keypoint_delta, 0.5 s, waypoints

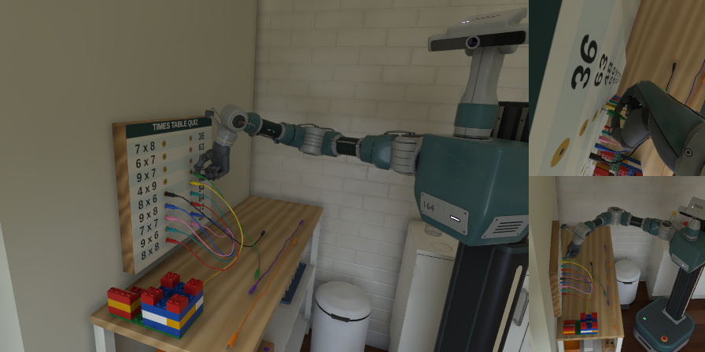R -199 263 929, -64 63 -44, 24 71 67, 0, tips 18 35 107, 19 55 108, 6 45 65, -10 42 58, -22 41 53. Base. Camera 511, 1 26 97, 100 -5 0

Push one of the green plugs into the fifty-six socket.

R504497501489492506491499512t500503499i501496498m500500500r500500500l500500499 B500500500
